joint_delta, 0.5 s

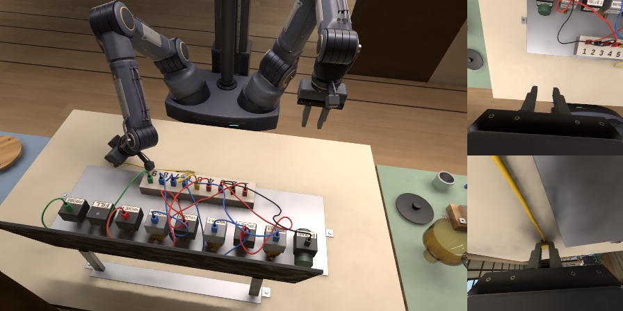R joints -5 46 -2 99 -62 77 -29, 442 -317 21, -18 -68 -71, 97 -26 0, 14. L joints -33 9 -37 88 -14 83 -3, 416 300 249, -1 -1 -100, 0 -100 1, 31. Torso joints 476. Base. Camera 1043 158 797, -65 -7 -75, -14 99 3

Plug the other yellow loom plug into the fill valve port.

R519432528455582525438486 B500500500
